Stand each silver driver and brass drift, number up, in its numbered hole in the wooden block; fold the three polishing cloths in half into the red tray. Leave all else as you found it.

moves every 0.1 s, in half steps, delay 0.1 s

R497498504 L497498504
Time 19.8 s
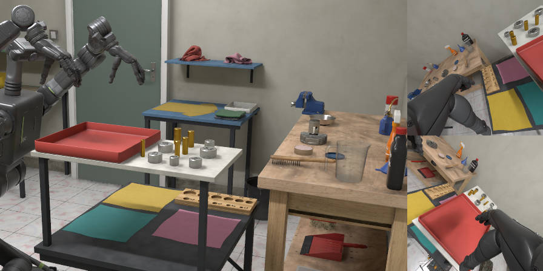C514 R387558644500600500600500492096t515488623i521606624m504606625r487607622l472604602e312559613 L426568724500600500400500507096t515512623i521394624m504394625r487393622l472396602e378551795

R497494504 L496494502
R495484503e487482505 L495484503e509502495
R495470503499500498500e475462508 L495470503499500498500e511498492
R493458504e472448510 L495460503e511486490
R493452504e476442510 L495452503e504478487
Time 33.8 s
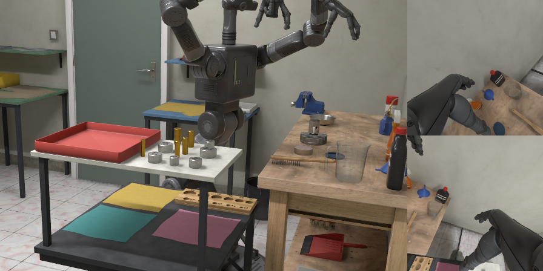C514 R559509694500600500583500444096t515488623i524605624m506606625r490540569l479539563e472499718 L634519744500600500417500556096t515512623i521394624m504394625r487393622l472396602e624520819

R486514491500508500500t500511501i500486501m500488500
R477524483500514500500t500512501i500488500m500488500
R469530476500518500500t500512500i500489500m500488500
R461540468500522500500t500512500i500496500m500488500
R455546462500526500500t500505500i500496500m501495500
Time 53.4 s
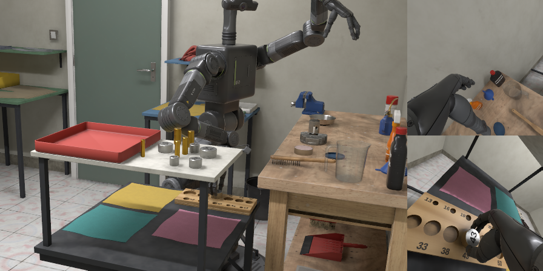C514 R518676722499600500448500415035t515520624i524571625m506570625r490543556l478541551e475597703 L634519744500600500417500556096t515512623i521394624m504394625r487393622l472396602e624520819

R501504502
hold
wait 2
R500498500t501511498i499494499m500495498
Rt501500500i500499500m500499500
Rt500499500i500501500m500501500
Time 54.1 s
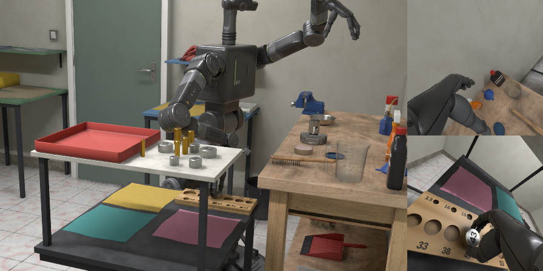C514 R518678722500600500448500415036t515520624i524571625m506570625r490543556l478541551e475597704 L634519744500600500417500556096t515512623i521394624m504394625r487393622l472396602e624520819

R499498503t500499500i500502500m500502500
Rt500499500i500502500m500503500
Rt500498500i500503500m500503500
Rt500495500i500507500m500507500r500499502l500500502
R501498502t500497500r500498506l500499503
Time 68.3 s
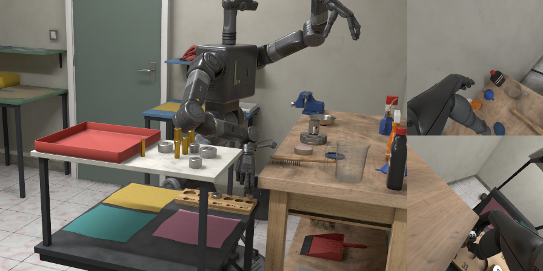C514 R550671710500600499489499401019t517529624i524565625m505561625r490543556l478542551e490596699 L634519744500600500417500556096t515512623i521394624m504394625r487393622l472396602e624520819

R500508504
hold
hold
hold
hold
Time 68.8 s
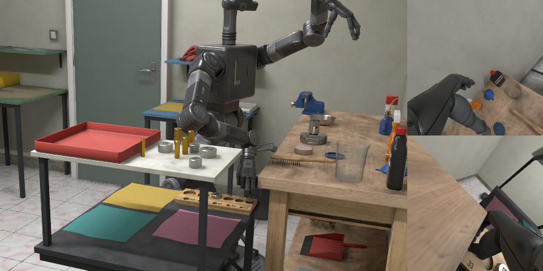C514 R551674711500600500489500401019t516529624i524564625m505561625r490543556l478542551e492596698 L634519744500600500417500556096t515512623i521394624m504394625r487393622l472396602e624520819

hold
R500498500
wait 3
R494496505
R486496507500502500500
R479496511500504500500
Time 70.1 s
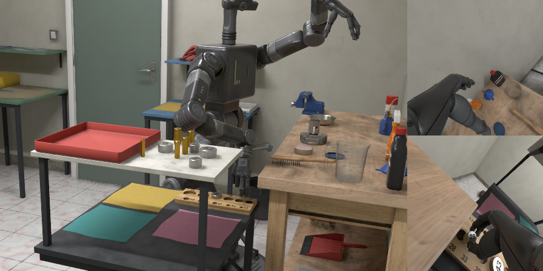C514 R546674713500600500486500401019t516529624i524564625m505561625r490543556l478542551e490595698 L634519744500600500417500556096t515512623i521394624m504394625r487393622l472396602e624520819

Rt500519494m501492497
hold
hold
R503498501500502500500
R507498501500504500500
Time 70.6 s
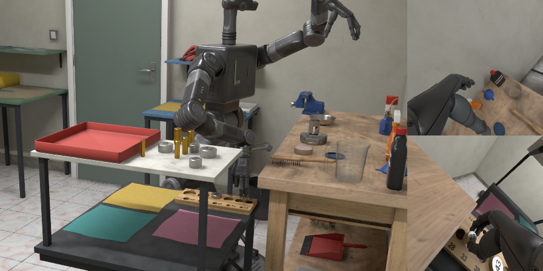C514 R545674713500600500485500401020t515529624i524564625m506562625r490543556l478542551e490595698 L634519744500600500417500556096t515512623i521394624m504394625r487393622l472396602e624520819

R512498498500506500500
R514498497500508500500
R516500496500508500500
R517500498500506500500
R514502497
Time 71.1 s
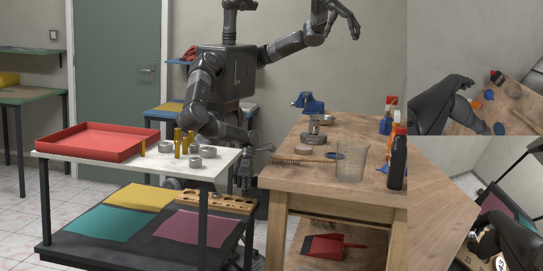C514 R548674712500600500480500402020t515529624i524564625m506562625r490543556l478542551e493596698 L634519744500600500417500556096t515512623i521394624m504394625r487393622l472396602e624520819

R509502500
R503502501
hold
hold
hold
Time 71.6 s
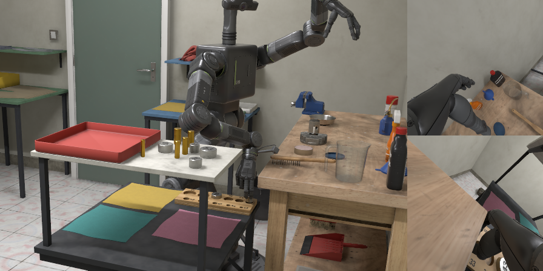C514 R550675711500600500479500402020t515529624i524564625m506562625r490543556l478542551e494597699 L634519744500600500417500556096t515512623i521394624m504394625r487393622l472396602e624520819

R499498503497502499500
R501500502
R501504502
R499504503
R499504503
R499504503
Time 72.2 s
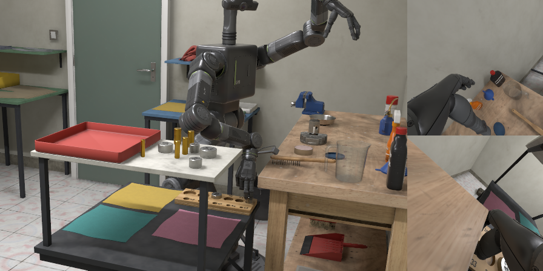C514 R550676711500600499478499402020t515529624i524564625m506562625r490543556l478542551e495598699 L634519744500600500417500556096t515512623i521394624m504394625r487393622l472396602e624520819

R499504503
R499502503
hold
Rt502519494
R501498502
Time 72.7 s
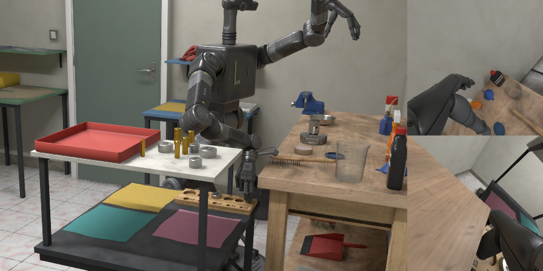C514 R550678711500600499478499402020t515529624i524564625m506562625r490543556l478542551e495598699 L634519744500600500417500556096t515512623i521394624m504394625r487393622l472396602e624520819

hold
Rt501514496i498492497m500494497
Rt500505499i499497499m500498499
R499498503t500499500i500501500m500501500
Rt500499500i500501500m500501500
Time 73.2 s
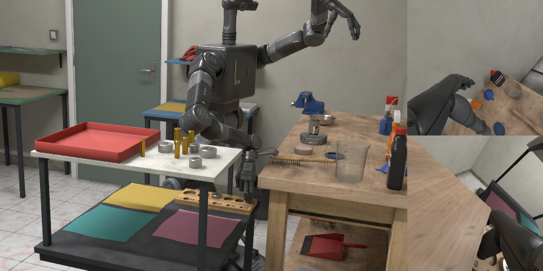C514 R550678711500600499478499402020t515528624i524565625m506562625r490543556l478542551e495598699 L634519744500600500417500556096t515512623i521394624m504394625r487393622l472396602e624520819

Rt500499500i500502500m500502500
Rt500498500i500502500m500502500
Rt500495500i500506500m500507500r500499501l500499501
Rt500495500m500508500r500499502
Rr500498506l501498505
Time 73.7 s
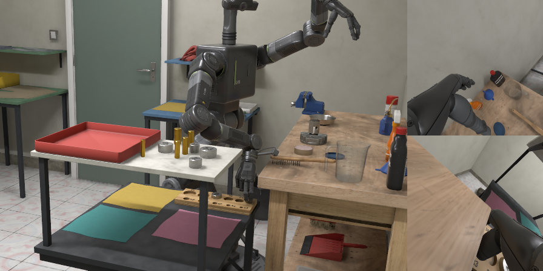C514 R550678711500600499478499402028t515525624i524569625m506566625r490543556l478541551e495598699 L634519744500600500417500556096t515512623i521394624m504394625r487393622l472396602e624520819

Rr500499504l501499504
Rr500499507
Rr500499505l501499503
hold
Rl501499503
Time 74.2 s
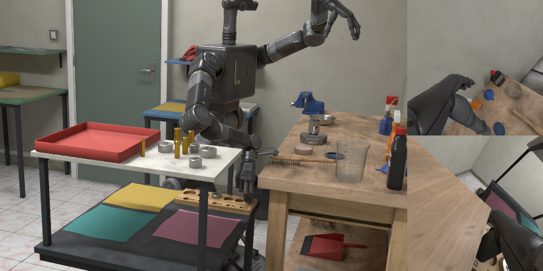C514 R550678711500600499478499402036t515521624i524572625m506572625r490541563l478540555e495598699 L634519744500600500417500556096t515512623i521394624m504394625r487393622l472396602e624520819

Rr500500501l500500502
R501494502
R501484502
R498468501e502480487
R497452499e501466481
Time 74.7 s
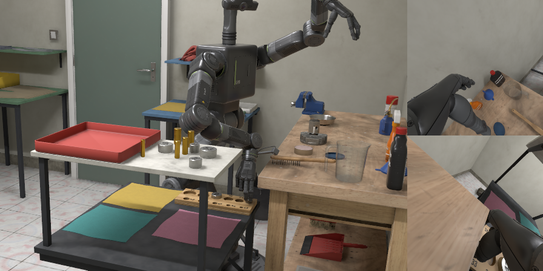C514 R550676711500600499478499402036t515521624i524572625m506572625r490540566l479539559e495598699 L634519744500600500417500556096t515512623i521394624m504394625r487393622l472396602e624520819

R495440494e493462481
R484436479
R471438461
R461442446
R454446443t500498500i500502500m500502500
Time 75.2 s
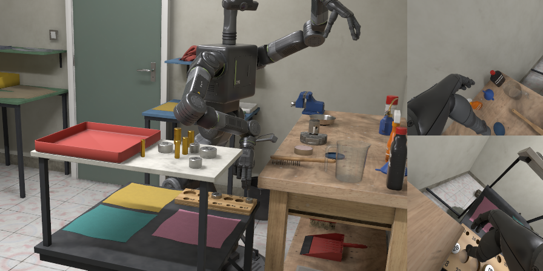C514 R546661705500600499478499402036t515521624i524572625m506572625r490540566l479539559e490587694 L634519744500600500417500556096t515512623i521394624m504394625r487393622l472396602e624520819

R455440444500502500500
R457432452t500497500i500502500m500503500
R457424457501502502500t500497500i499503500m500503500
R456420460501502502500
R459420460500504500500t500496500i500504500m500504500
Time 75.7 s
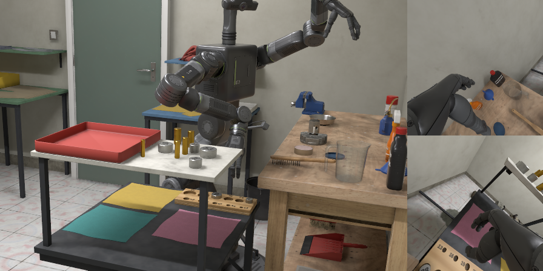C514 R535646692500600500477500403042t515518624i524575625m506575625r490540566l479539559e472570694 L634519744500600501417500556096t515512623i521394624m504394625r487393622l472396602e624520819

R460422462t500498500i500502500m500502500
R464418465500502500500t500496500i500503500m500503500
R473412469500502500500
R483408475t500498500
R490406481500502500500
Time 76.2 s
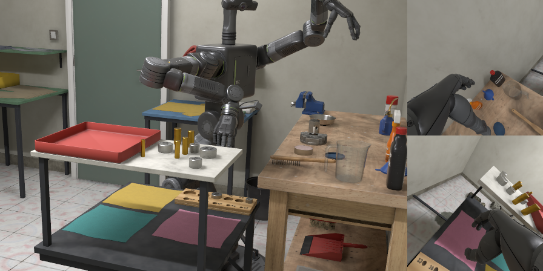C514 R525622681500600500474500403051t515514624i523580625m507580625r490540566l479539559e457555701 L634519744500600500417500556096t515512623i521394624m504394625r487393622l472396602e624520819

R494404480500504500500
R494404480
R494404480
R492410477
R488420464500498500500e493506504
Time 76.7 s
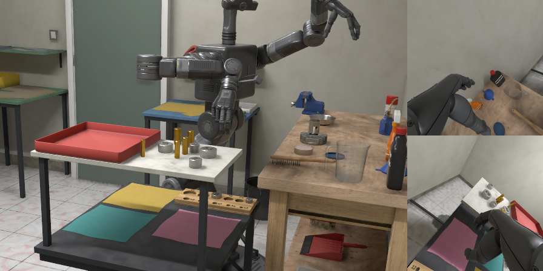C514 R524598675500600500473500404052t515513624i523580625m507580625r490540566l479539559e452551705 L634519744500600500417500556096t515512623i521394624m504394625r487393622l472396602e624520819

R484434448500496500500e494506505
R483448432500492500500e492500506
R479460421498488501500
R476470415498488501500
R472478413498490501500
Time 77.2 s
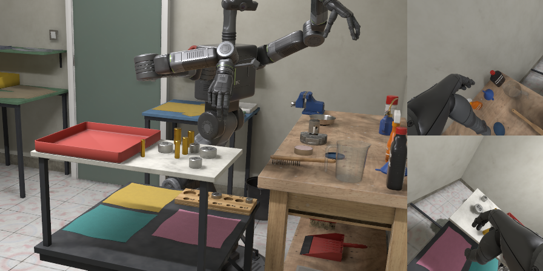C514 R520584661500600501478501402052t515513624i523580625m507580625r490540566l479539559e450551706 L634519744500600500417500556096t515512623i521394624m504394625r487393622l472396602e624520819

R472486411498492501500
R471496409498492501500
R471500409
R470502412497496499500
R470502412497496499500
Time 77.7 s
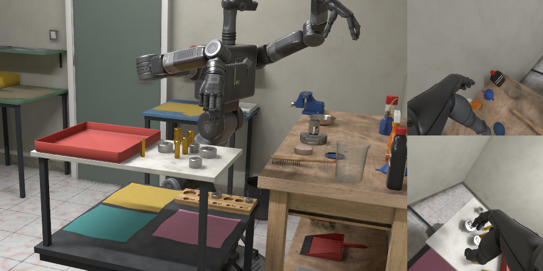C514 R511582634500600501486501401052t515513624i523580625m507580625r490540566l479539559e452551704 L634519744500600500417500556096t515512623i521394624m504394625r487393622l472396602e624520819

R469502410498494501500
R469502410498494501500
R470502412
R472500411497496499500
R472502411
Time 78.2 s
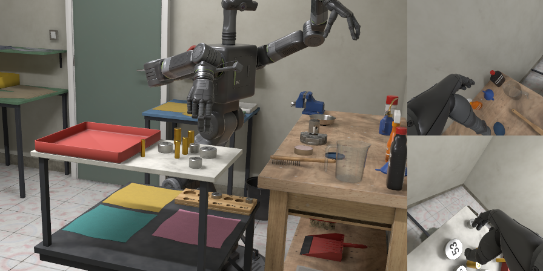C514 R503583610500600501490501400052t515513624i523580625m507580625r490540566l479539559e461555698 L634519744500600500417500556096t515512623i521394624m504394625r487393622l472396602e624520819

R473508417496496502500e575506466
R476518429496496502500e576496472 Le499496498
R484532452
R492542477498498501500
R496540493
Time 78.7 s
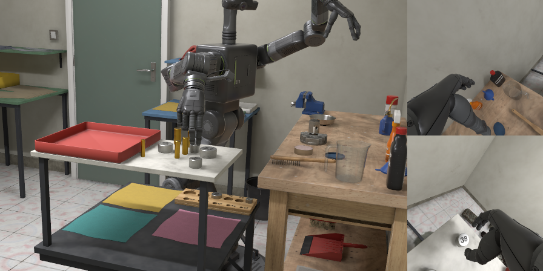C514 R497588592500600501494501400052t515513624i523580625m507580625r490540566l479539559e478556691 L634519744500600500417500556096t515512623i521394624m504394625r487393622l472396602e625520819

R498532501
R500518504
hold
hold
hold
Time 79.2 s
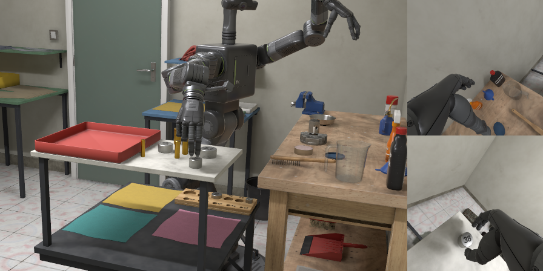C514 R497595591500600500494500400052t515513624i523580625m507580625r490540566l479539559e478558691 L634519744500600500417500556096t515512623i521394624m504394625r487393622l472396602e625520819

hold
hold
R498496505
R499496507
hold
hold
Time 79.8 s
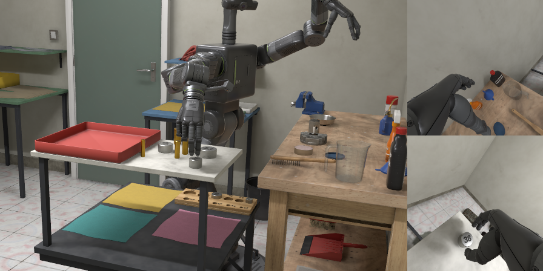C514 R497595591500600500494500400052t515513624i523580625m507580625r490540566l479539559e478558691 L634519744500600501417500556096t515512623i521394624m504394625r487393622l472396602e625520819

R500496504
hold
R500500504t500501500i500499500m500499500
R500506504
R500516504
R500524504
R499526503
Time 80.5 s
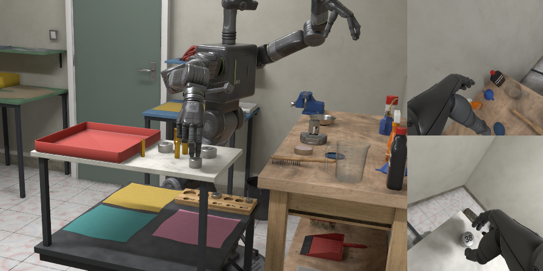C514 R497596591500600500494500400050t515514624i523579625m507579625r490540566l479539559e478559691 L634519744500600500417500556096t515512623i521394624m504394625r487393622l472396602e625520819

R497520504
R498512505
R500502504497500499500
hold
hold
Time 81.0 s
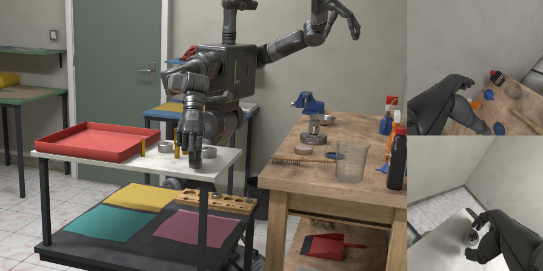C514 R497602591500600500494500400050t515514624i523579625m507579625r490540566l479539559e476560691 L634519744500600501417500556096t515512623i521394624m504394625r487393622l472396602e625520819

hold
Rt500505500i500495500m500495500
hold
Rt500505500i500495500m500495500
Rt500504500i500495500m500495500
Rt500504500i500495500m500495500
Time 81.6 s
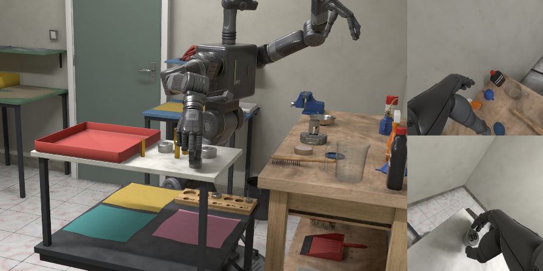C514 R497602591500600500494500400041t515519624i523574625m506574625r490540566l479539559e476560691 L634519744500600500417500556096t515512623i521394624m504394625r487393622l472396602e625520819

Rt500504500i500495500m500495500
Rt500504500i500495500m500495500
Ri500498499m500498499
Rt501512498i500495499m500495498r500500498l500501499
Rt502520495i499492498m499492497r500500497l501500497
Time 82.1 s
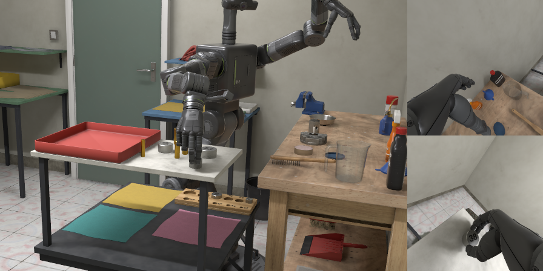C514 R497602591500600500494500400034t515521625i524569626m507569626r490540566l479539559e476560691 L634519744500600500417500556096t515512623i521394624m504394625r487393622l472396602e625520819

Rt502522494i499490498m499490497l501501497
Rt502522494i498488497m499488496r500500497
Rr500500497l501501498
Rt501515497i499491498m500492498l500500498
Rr500500497l500500498
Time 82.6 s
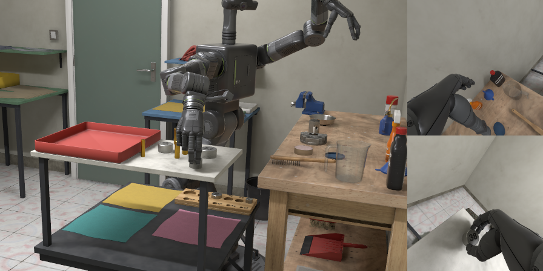C514 R497602591500600500494500400031t515523624i524569625m505568625r490540562l479540556e476560691 L634519744500600500417500556096t515512623i521394624m504394625r487393622l472396602e625520819

R498488505l500500498
R500474504r500501497l500501498
R500456504
R500440504
R501428511501502502500t501518496i498490498m500492497r499501498l500501499
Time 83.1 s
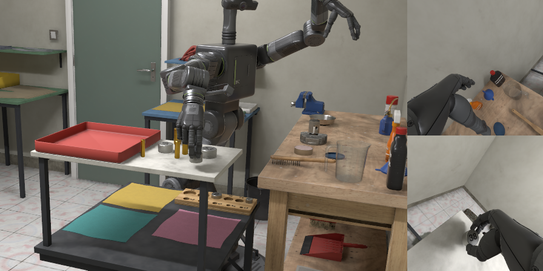C514 R497596591500600500494500400031t515523625i524569625m506568626r490541558l479541552e477559691 L634519744500600501417500556096t515512623i521394624m504394625r487393622l472396602e625520819

R506424520t501520494i498489497m500491496
R514436540500502500500t501522494i498488497m500490496l500501499
R520458564499504498500r500501499
R524480585500508500500
R529492593500508500500
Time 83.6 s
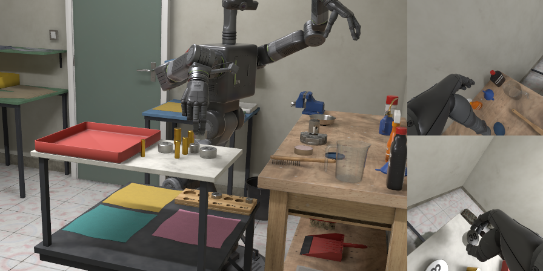C514 R500582600500600499491499400031t515523624i524569625m506568625r490542556l478542551e472556693 L634519744500600501417500556096t515512623i521394624m504394625r487393622l472396602e625520819

R533496598502508499500
R534498600502508499500
R536498599502508499500
R533498598502506499500e467494519
R533496598502506499500
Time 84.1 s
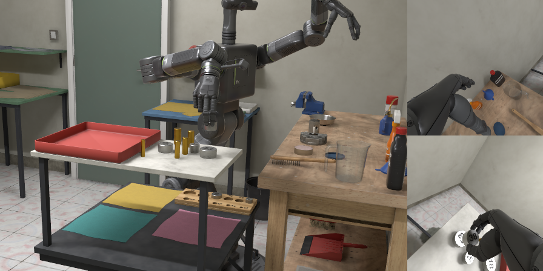C514 R509581625500600499484499401031t515523624i524569625m506568625r490542556l478542551e456552701 L634519744500600501417500556096t515512623i521394624m504394625r487393622l472396602e625520819

R532496596503508501500
R533496598503508501500
R533500598502508499500
R532506596502506499500
R532514596
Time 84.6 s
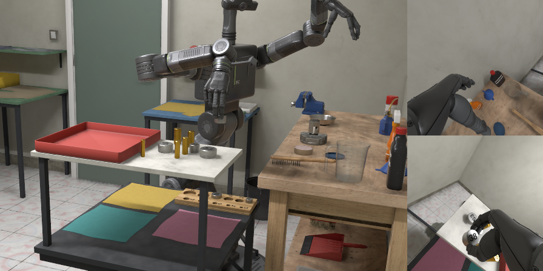C514 R516581647499600499478499402031t515523624i524569625m506568625r490542556l478542551e452551704 L634519744500600501417500556096t515512623i521394624m504394625r487393622l472396602e624520819

R530522592
R528530589
R525542582503502501500
R520556564502504499500
R515574546502504499500
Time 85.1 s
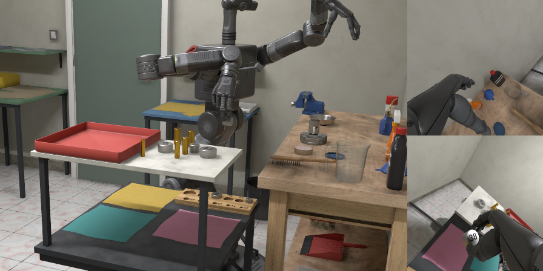C514 R523589672499600499476499403031t515523624i524569625m506568625r490542556l478542551e452551704 L634519744500600500417500556096t515512623i521394624m504394625r487393622l472396602e624520819

R511586530502504499500
R508592523502506499500
R506594520502506499500
R506594520500506500500
R507592521500506500500
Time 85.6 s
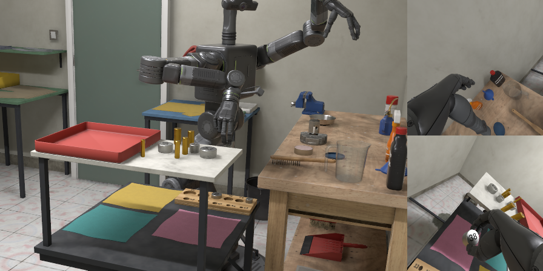C514 R526611678500600500471500404031t515523624i524569625m506568625r490542556l478542551e455553702 L634519744500600500417500556096t515512623i521394624m504394625r487393622l472396602e624520819

R507592526500508500500
R507588530500508500500
R506582542500506500500
R505576554500506500500
R505572565500508500500e544546484
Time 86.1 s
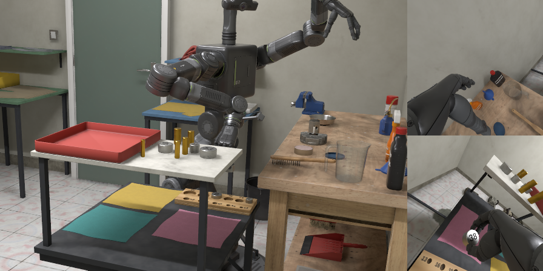C514 R527637686500600500465500406031t515523624i524569625m506568625r490542556l478542551e463561697 L634519744500600500417500556096t515512623i521394624m504394625r487393622l472396602e624520819

R507570569500508500500t500516496i499491498m501494498e551548485
R507568569500508500500m501493498e549556490
R507568569500508500500e546564496
R505568570500506500500t501516497e548566502
R507566573500504500500t502516497
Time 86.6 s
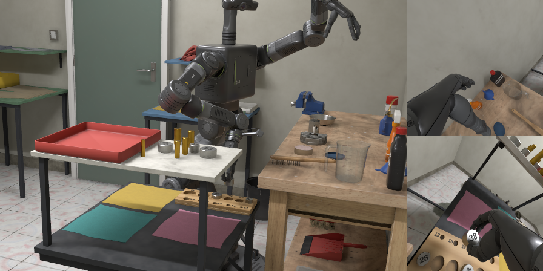C514 R529654702500600500459500409031t514523624i524569625m507569626r490542556l478542551e475576694 L634519744500600500417500556096t515512623i521394624m504394625r487393622l472396602e624520819

R507562569500504500500
R506552555t503517496
R503544541t502516496
R502534521t503518495i498490497m500492497
R500524509t502520495i498489497m500491497
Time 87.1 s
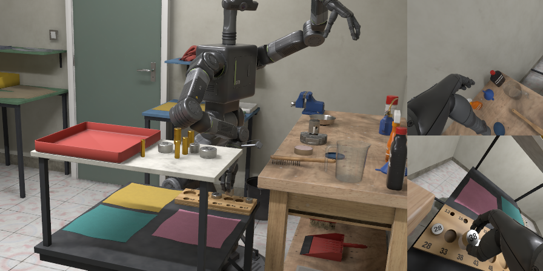C514 R530671718500600500456500410031t514523624i524569625m507569625r490542556l478542551e486591697 L634519744500600500417500556096t515512623i521394624m504394625r487393622l472396602e624520819

Rt503522494i498488497m500490497r500501500
hold
hold
hold
hold
hold
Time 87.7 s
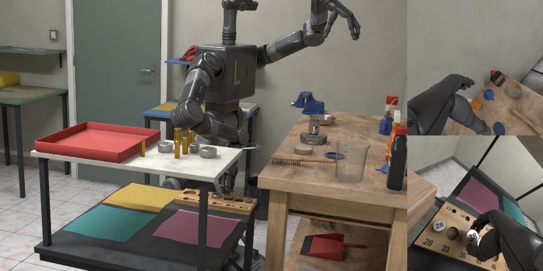C514 R530674718500600500457500410031t515523624i524569625m507568626r490543556l478542551e487593698 L634519744500600500417500556096t515512623i521394624m504394625r487393622l472396602e624520819

R500498500
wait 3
R499500503
R498504505
R498506505
R499506503
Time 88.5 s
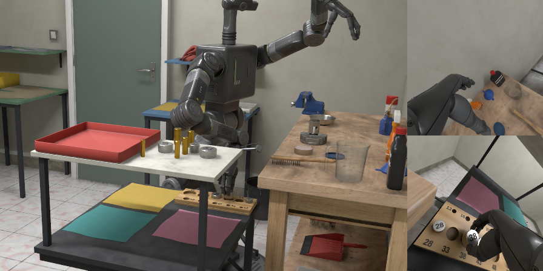C514 R530674718500600500457500410031t515523624i524569625m507568626r490543556l478542551e487593698 L634519744500600500417500556096t515512623i521394624m504394625r487393622l472396602e624520819

hold
hold
hold
R497498504
hold
R496500502
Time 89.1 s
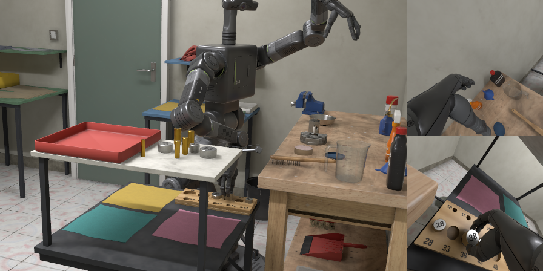C514 R530676718500600500457500410031t515523624i524569625m507568626r490543556l478542551e487594698 L634519744500600500417500556096t515512623i521394624m504394625r487393622l472396602e624520819

R498500501
R501502502
R501504502
R499504503
R499504503
